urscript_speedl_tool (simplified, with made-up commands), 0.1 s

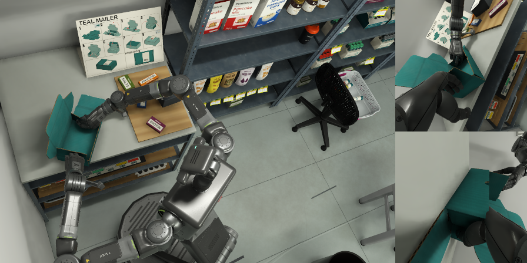R -177 1734 821, -83 54 16, -18 1 -98, 0, tips 14 39 123, 24 52 125, 2 50 125, -10 43 56, -22 42 51. L -167 1662 559, -26 96 10, -7 8 -99, 47, tips 15 -16 125, 21 -78 125, 4 -77 126, -12 -78 121, -27 -80 109. Base. Camera 2620, 20 88 42, 98 -22 0

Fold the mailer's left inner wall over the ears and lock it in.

right: speedl(in_tool([0.000, 0.000, 0.000, 0.00, 0.00, 0.00]), a=5)
right: rq_move(254)
right: set_thumb([0.000, 0.000, 0.000])
right: set_index([0.000, 0.000, 0.000])
right: set_middle([0.000, 0.000, 0.000])
right: set_ring([0.000, 0.000, 0.000])
right: set_little([0.000, 0.000, 0.000])
left: speedl(in_tool([-0.011, -0.120, -0.021, -0.14, 0.03, 0.13]), a=5)
left: rq_move(129)
left: set_thumb([0.000, 0.000, 0.000])
left: set_index([0.000, 0.000, 0.000])
left: set_middle([0.000, 0.000, 0.000])
left: set_ring([0.000, 0.000, 0.000])
left: set_little([0.000, 0.000, 0.000])
set_base([0.000, 0.000, 0.00])
